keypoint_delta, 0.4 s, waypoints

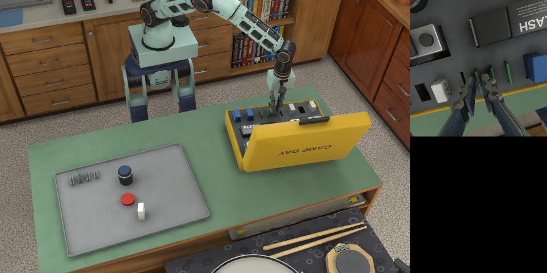R 315 1308 1357, 0 100 0, -98 0 -20, 14. Base. Camera 2294, 2 74 67, 100 -2 0

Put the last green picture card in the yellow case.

R451464473506500503497500501 B500500500
